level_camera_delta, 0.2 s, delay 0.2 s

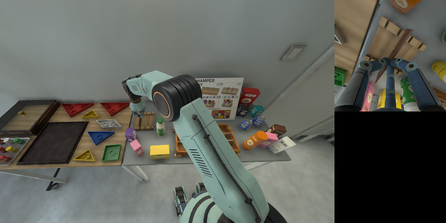R -179 608 451, -1 100 -1, 100 1 3, 1, tips 0 -10 146, 5 4 146, -6 4 146. Base. Camera 1490, 0 78 63, 100 0 0

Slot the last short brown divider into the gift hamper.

R561422482500500500499t500513493i486490490m514491491 B500500500
